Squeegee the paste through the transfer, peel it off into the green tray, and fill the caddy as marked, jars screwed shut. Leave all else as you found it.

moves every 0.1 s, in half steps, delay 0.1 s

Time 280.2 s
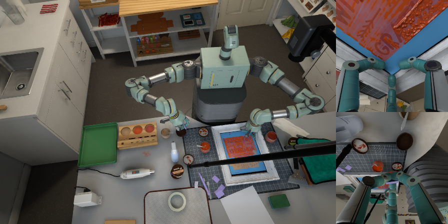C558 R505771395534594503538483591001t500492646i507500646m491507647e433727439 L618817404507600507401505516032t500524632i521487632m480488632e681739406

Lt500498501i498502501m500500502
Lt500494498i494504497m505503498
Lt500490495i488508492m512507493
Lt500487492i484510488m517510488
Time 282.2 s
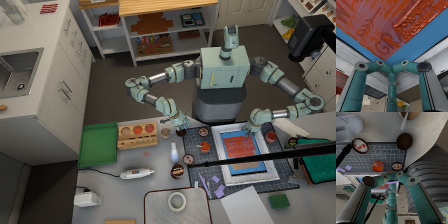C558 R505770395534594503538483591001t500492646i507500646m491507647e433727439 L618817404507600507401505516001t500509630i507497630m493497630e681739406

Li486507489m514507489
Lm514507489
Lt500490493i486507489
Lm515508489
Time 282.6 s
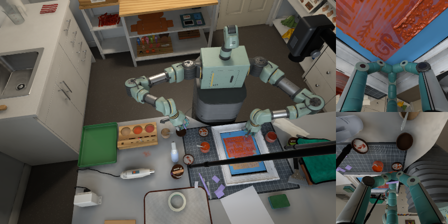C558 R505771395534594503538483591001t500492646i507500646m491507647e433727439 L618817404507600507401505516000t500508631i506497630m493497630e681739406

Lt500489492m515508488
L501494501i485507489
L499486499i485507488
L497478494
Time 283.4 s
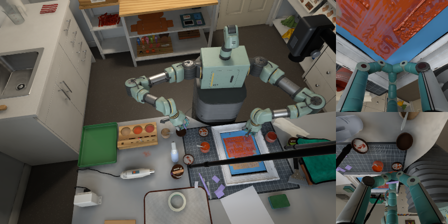C558 R505770395534594503538483591001t500492646i507500646m491507647e433727439 L617813403507600507401505516000t500508631i506498630m493497631e680737406

Lt500489492i485507487
L500494500m517508487
hold
Li484508487
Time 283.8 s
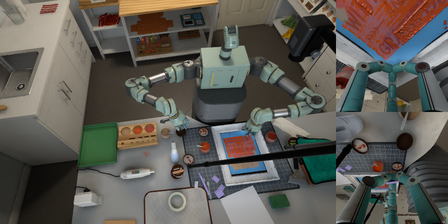C558 R505771395534594503538483591001t500492646i507500646m491507647e433727439 L616811402507600507401505516000t500507631i506498631m492497631e680735405

Lt500489491m517509486
hold
Lt500488491m518509486
Li484508486
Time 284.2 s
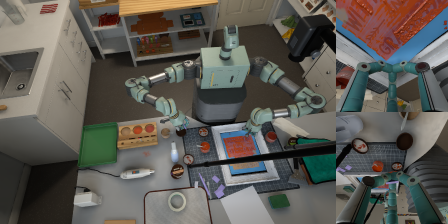C558 R505771395534594503538483591001t500492646i507500646m491507647e433727439 L616811402507600507401505516000t500507632i506498631m492497632e680735405

hold
L499494499499500501500m518509485
L495482490493500505500
L492470482489500509500
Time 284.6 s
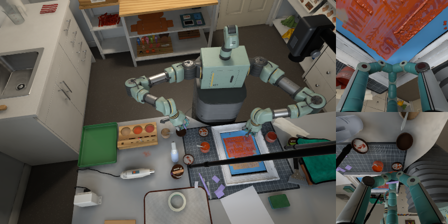C558 R505771395534594503538483591001t500492646i507500646m491507647e433727439 L616811402506600507401505516000t500507632i505498632m492497632e680735405

L492464476486500509500
L490464475485500511500
L489462474485500511500
L489462476485500511500
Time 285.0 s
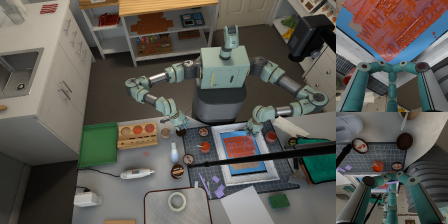C558 R505770395534594503538483591001t500492646i507500646m491507647e433727439 L614805397500600499401500516000t500507632i505498632m492497632e682732407

L489462476485500511500
L489462476485500511500
L487462475485500511500
L486460474486500509500
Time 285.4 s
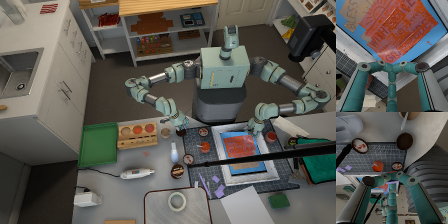C558 R505771395534594503538483591001t500492646i507500646m491507647e433727439 L611798392494599489401495516000t500507632i506499632m493496632e684730409

L485458472486500509500
L485456472485500508500
L483456474485500508500
L483456474485500508500
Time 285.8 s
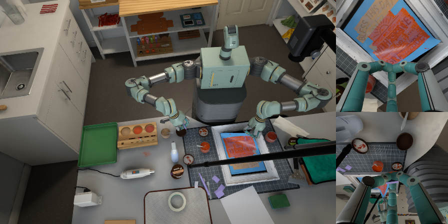C558 R505771395534594503538483591001t500492646i507500646m491507647e433727439 L608791386489597481402492517000t500507632i506499632m493496632e684727409

L482454473486500509500
L482454473485500511500
L483454474485500511500m517510485
L485456472485500508500
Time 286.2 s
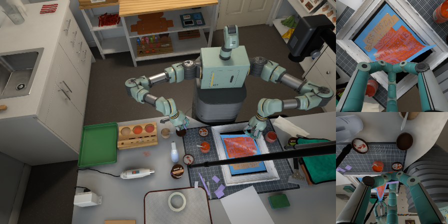C558 R505771395534594503538483591001t500492646i507500646m491507647e433727439 L605783381483595472402488518000t500507632i506499632m493496632e684724409

L485456472485500508500
L486464477488500508500
L491476486
hold
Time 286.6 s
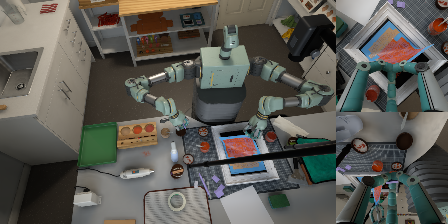C558 R505771395534594503538483591001t500492646i507500646m491507647e433727439 L602776376479591464403485519000t500507632i506499632m494496632e684722409

hold
hold
hold
hold
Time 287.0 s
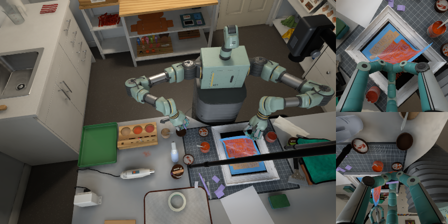C558 R505770395534594503538483591001t500492646i507500646m491507647e433727439 L601775375478591464403484519000t500507632i507500632m494496632e683722409

hold
hold
L492478488494500503500
L483460474489500506500
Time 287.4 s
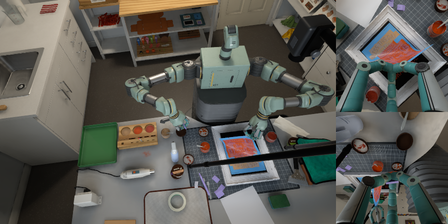C558 R505770395534594503538483591001t500492646i507500646m491507647e433727439 L601775375478591464403484519000t500507632i507500632m494496632e683722409

L477446463485500508500
L476446462485500511500
L476446462485500511500
L476446462486500509500
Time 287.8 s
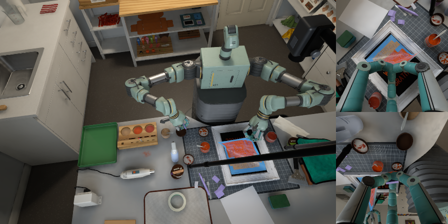C558 R505771395534594503538483591001t500492646i507500646m491507647e433727439 L597767368474586456404481520000t500507632i507500632m494496632e682719409

L476446462485500508500
L476446462485500508500
L476446462483500509500
L477446463485500511500
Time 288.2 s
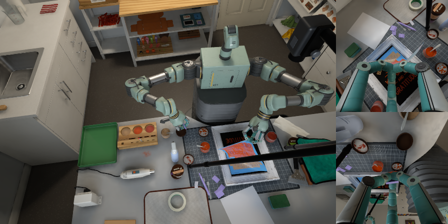C558 R505771395534594503538483591001t500492646i507500646m491507647e433727439 L592757361469580449405478522000t500507632i507500632m494496632e679717407

L478446461485500511500
L477446463486500509500
L477446463485500508500
L477446463485500508500
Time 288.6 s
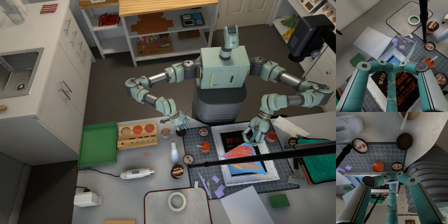C558 R505770395534594503538483591001t500492646i507500646m491507647e433727439 L588748353465574442406474524000t500507632i507500632m494496632e676715405

L479444467483500509500
L482442470485500511500
L486438477486500509500
L489434479489500506500
